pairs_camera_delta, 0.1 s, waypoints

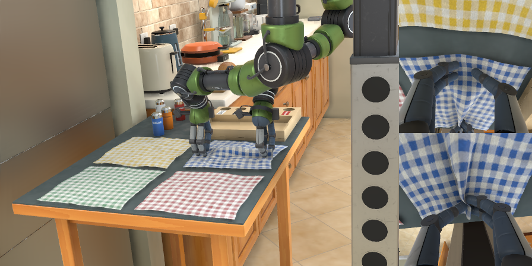R 188 57 1505, 9 95 29, 40 -30 87, 0, tips 0 -5 141, 12 9 144, -12 12 144. L 13 49 1581, 8 95 29, 40 -30 87, 22, tips 0 19 145, 12 -19 146, -12 -20 146. Base. Camera 525, -9 -95 -29

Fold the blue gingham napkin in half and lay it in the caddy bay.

R: position x=+0 y=+0 z=+0 thumb thumb_x=+0 thumb_y=-1 thumb_z=+2 index index_x=+0 index_y=+1 index_z=+1 middle middle_x=+0 middle_y=+0 middle_z=+1 | L: position x=+0 y=+2 z=+0 rotation rx=-0.1 ry=+0.0 rz=-0.1 grip=+11 thumb thumb_x=+0 thumb_y=+5 thumb_z=+1 index index_x=+0 index_y=-5 index_z=+1 middle middle_x=+0 middle_y=-4 middle_z=+1 | base forward=+0 left=+0 turn_left=+0.0
